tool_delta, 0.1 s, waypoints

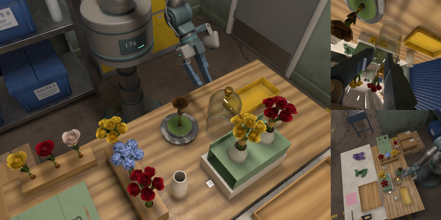R 142 671 685, 42 73 -53, 78 1 63, 30. Base. Camera 883, -1 78 63, 100 1 0

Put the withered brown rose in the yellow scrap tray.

R587452507508497504497 B500500500
